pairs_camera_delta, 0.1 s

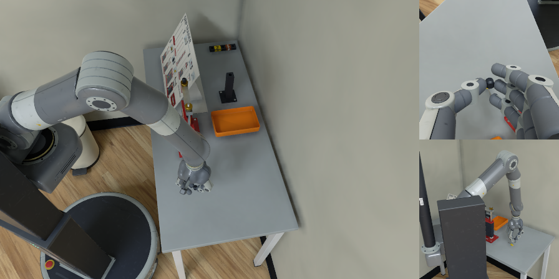R -53 176 1219, -2 55 84, -90 -38 23, 11, tips 0 -16 176, 30 12 177, 0 18 179, -30 12 177. Base. Camera 1981, 3 -55 -84

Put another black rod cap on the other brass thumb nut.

position x=-9 y=-59 z=-17 rotation rx=+0.4 ry=-4.2 rz=-5.6 grip=-11 thumb thumb_x=+0 thumb_y=+5 thumb_z=-2 middle middle_x=+0 middle_y=-9 middle_z=-3
